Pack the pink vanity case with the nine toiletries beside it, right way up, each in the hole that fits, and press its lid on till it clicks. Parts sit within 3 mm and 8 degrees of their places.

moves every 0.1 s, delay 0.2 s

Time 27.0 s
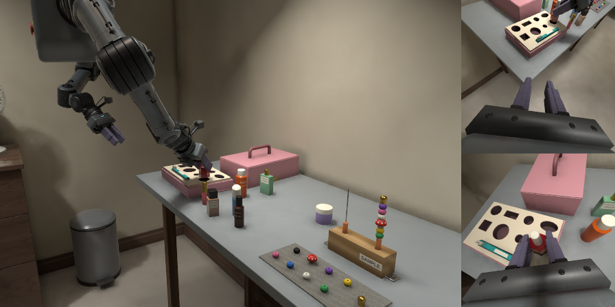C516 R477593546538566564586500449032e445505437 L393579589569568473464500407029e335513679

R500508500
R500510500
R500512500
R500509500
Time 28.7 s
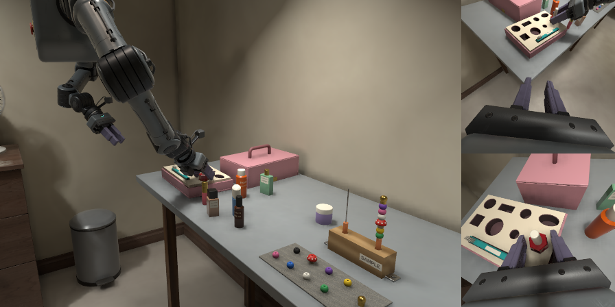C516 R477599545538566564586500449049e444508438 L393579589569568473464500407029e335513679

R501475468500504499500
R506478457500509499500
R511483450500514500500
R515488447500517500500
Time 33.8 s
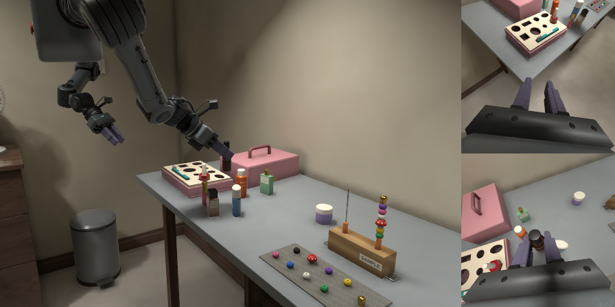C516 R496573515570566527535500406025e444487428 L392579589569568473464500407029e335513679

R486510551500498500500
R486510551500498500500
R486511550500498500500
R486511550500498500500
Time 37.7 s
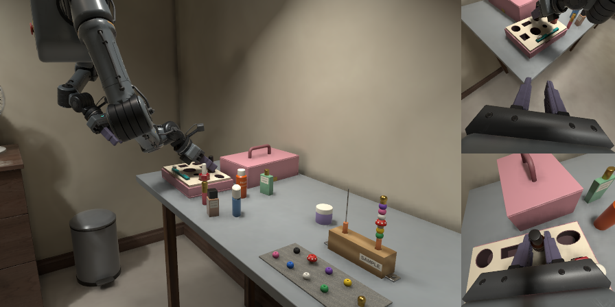C516 R483599566568566531541500409026e436537468 L393579589569568473464500407029e335513679

hold
hold
R497495499
R493485497
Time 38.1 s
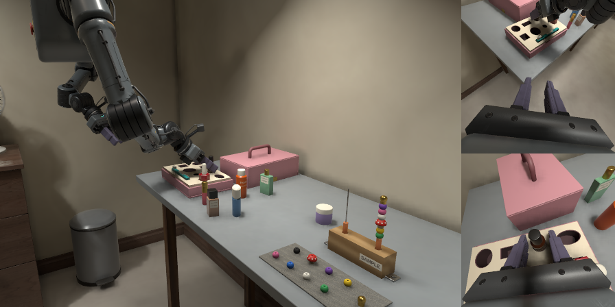C516 R483599566568566531541500409042e436537468 L393579589569568473463500407029e335513679

R489476493
R487470490
R489470484500501500527
R496475474500503500500
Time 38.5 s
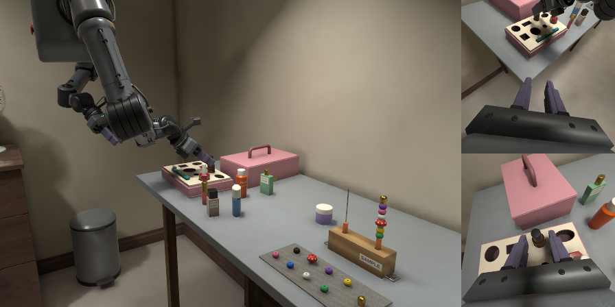C516 R479590563568566531541500409042e437535465 L393579589569568473463500407029e335513679

R503483462500506500500
R510490452500509500500
R515497447500511500500e504477472
R518501447500512499500
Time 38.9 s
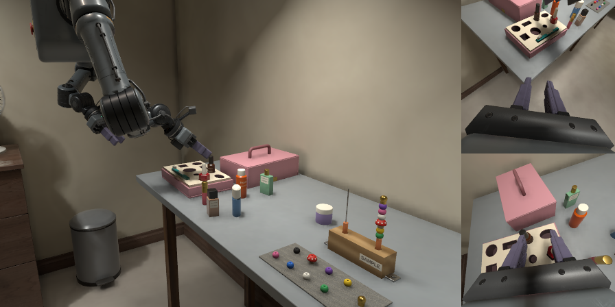C516 R479582548570566526534501406062e436529454 L393579589569568473463500407029e335513679

R519503447500512500500
R519505447499512500500
R519505447499512500500
R518505448500512500500
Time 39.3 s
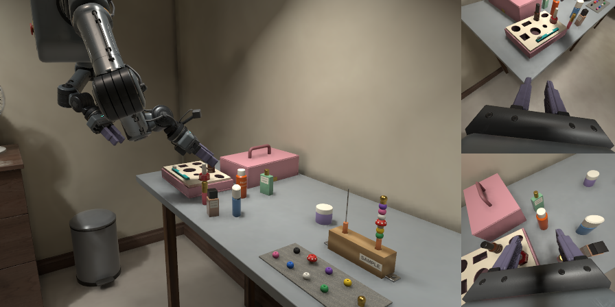C516 R487583524574566512516500401069e438517442 L393579589569568473463500407029e335513679

R517504451500510500500
R515503457500508500500
R511503467500506500500
R507502479
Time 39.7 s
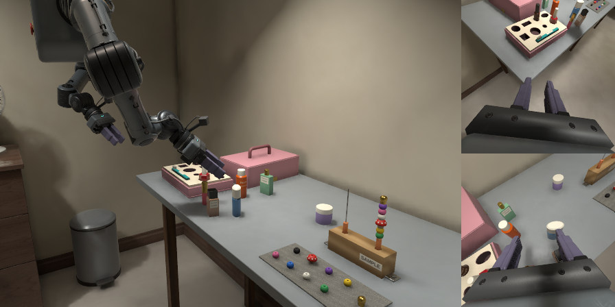C516 R494584502575566501501500400069e440503433 L393579589569568473463500407029e335513679

R504501489
hold
R500500499
hold
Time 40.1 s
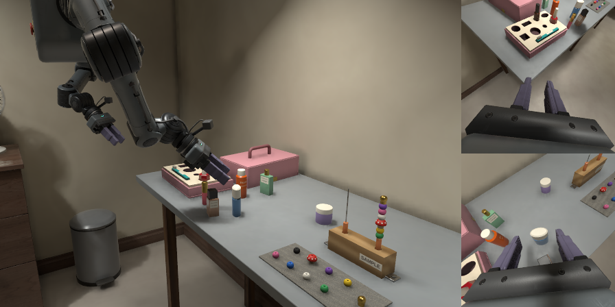C516 R496585496575566499498500400069e440498430 L393579589569568473463500407029e335513679

hold
hold
hold
R500500501
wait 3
R506510500
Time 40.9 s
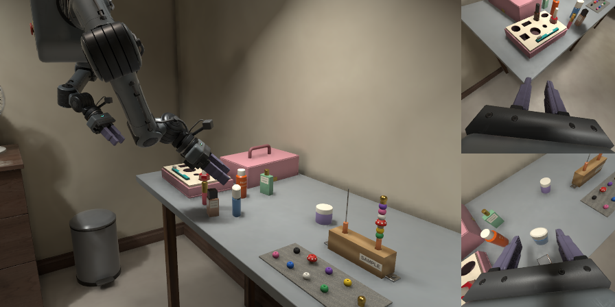C516 R496585496575566499498500400069e440498430 L393579589569568473464500407029e335513679

R512520500
R516525501
R516525501
R513520500
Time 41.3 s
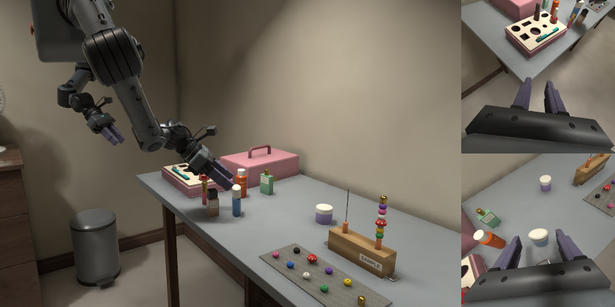C516 R500592496575566499498500400069e440502432 L393579589569568473464500407029e335513679

R508513500500500501460
R503507500500500501460
R501503500500500500460
hold
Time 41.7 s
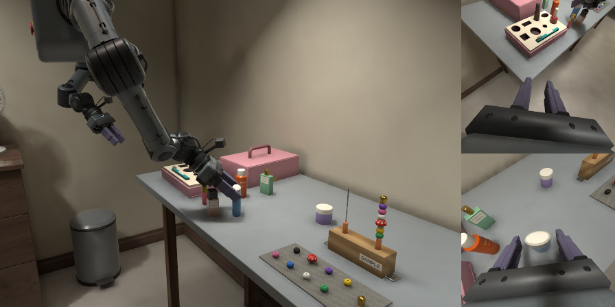C516 R504599496575567499498500400069e441506435 L393579589569568473464500407029e335513679

R500500500500500500460
R501499500500500500460
R501499500500500500490
R500500500500500500490
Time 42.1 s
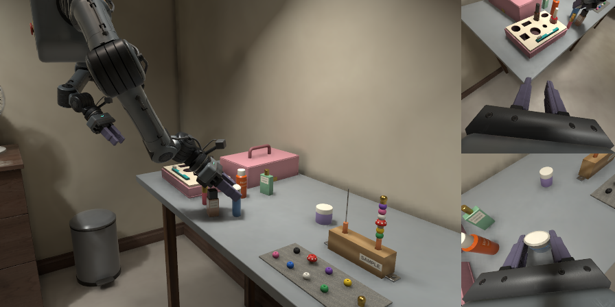C516 R504599497575567499498500400044e441506435 L393579589569568473464500407029e335513679

R500500500500500500490
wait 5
R499490500
R499480503
R497476513500498500500
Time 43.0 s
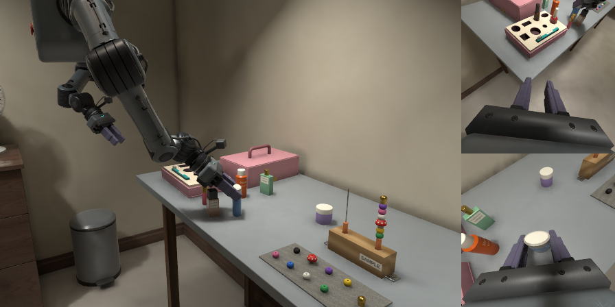C516 R504597497575567499498500400044e441505434 L392579589569568473464500407029e335513679

R494477525500495500500
R491480538500491500500
R488483547500487500500
R487486551500484500500
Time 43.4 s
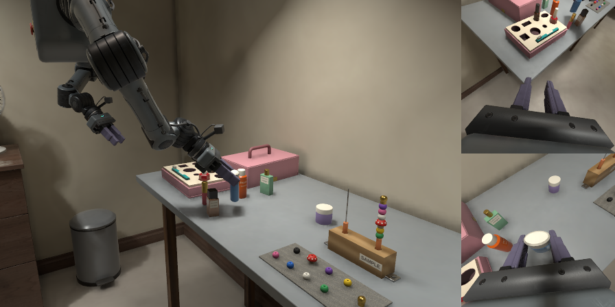C516 R502587507574567504506500400044e442503434 L393579589569568473464500407029e335513679

R487489552500483500500
R487491552500484500500e507513514
R486492552501484500500
R486494549501485500500
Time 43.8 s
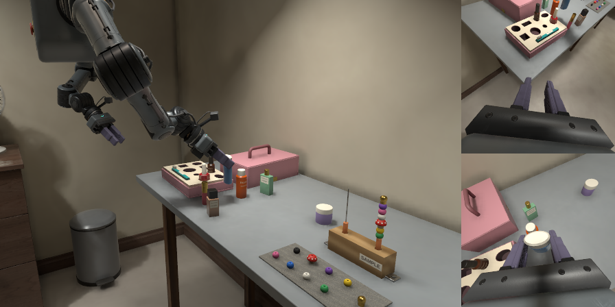C516 R496582530571567522530499405044e444509439 L392579589569568473464500407029e335513679

R487497544500486500500
R490499535500491500500
R493502525500495500500
R496507514
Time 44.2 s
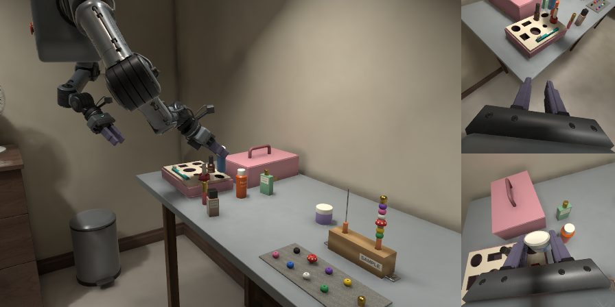C516 R491581549566567535547500412044e446516446 L393579589569568473464500407029e335513679

R499510505
R500507500
hold
hold
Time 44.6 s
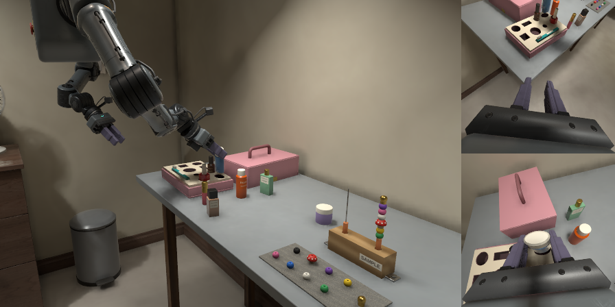C516 R491584553565567537549500413044e446519449 L392579589569568473464500407029e335513679

R500500500
R500501500
R499503500
R499505499
R499507499
R500507499
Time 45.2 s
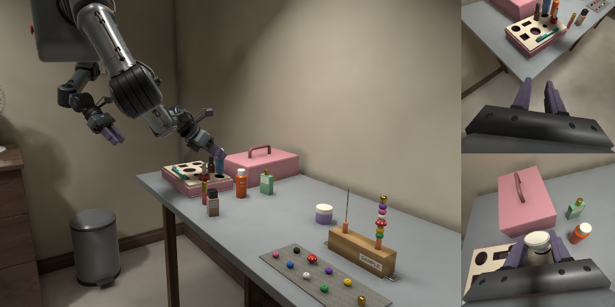C516 R490585553565567537549500413044e446519450 L393579589569568473464500407029e335513679

R500507500
R500508500
R500510500
R500512500
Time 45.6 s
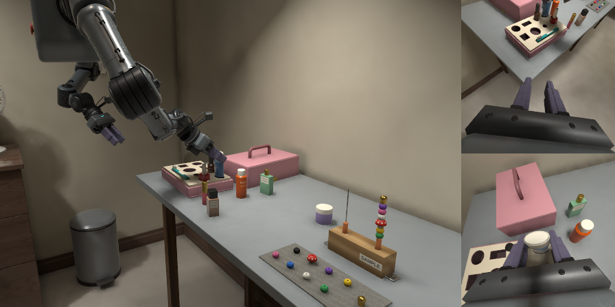C516 R490588552565567536549500413044e445521450 L393579589569568473464500407029e335513679

R500513500
R500512500
R500509500
R500505500
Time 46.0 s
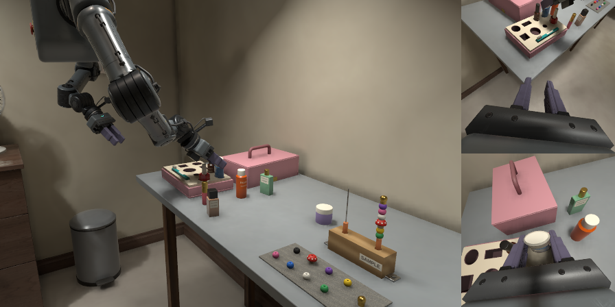C516 R490593552565567536549500413044e444523452 L393579589569568473464500407029e335513679

R500503500
R500501500
hold
hold
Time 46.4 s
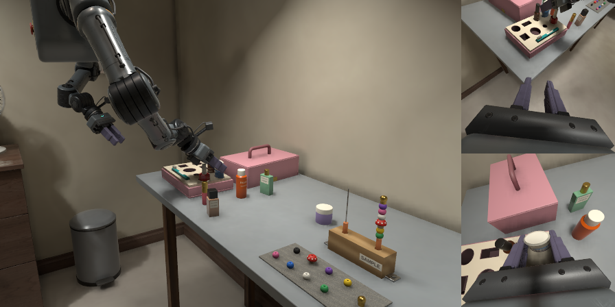C516 R490596552565567536549500413044e444523452 L393579589569568473464500407029e335513679

R500500500500500500517
hold
hold
hold
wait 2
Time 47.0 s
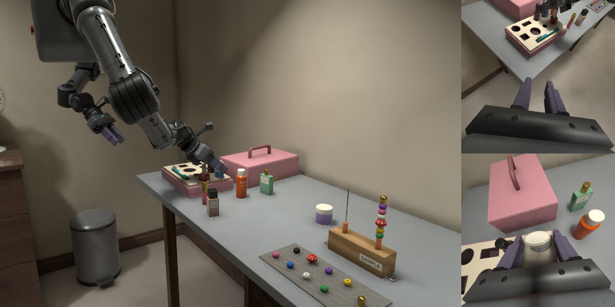C516 R490596552565567536549500413061e444523452 L393579589569568473464500407029e335513679

R500494500
R500484500
R501473499
R501466499
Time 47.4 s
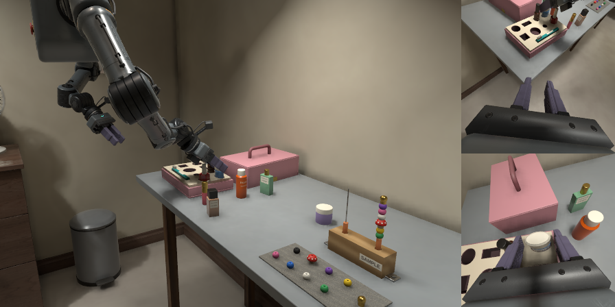C516 R490592552565567537549500413061e444522451 L392579589569568473464500407029e335513679

R505466496500501500508
R510472490
R519481480
R528490469501502500500
